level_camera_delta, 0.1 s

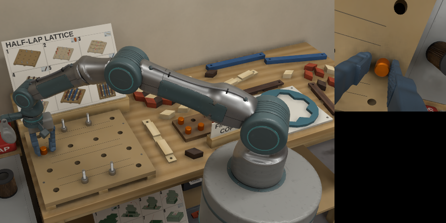R -427 1025 1105, -2 100 2, -91 -1 -42, 34. Base. Camera 1077, 1 60 80, 100 -2 0

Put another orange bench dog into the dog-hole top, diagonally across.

R500490501 B500500500
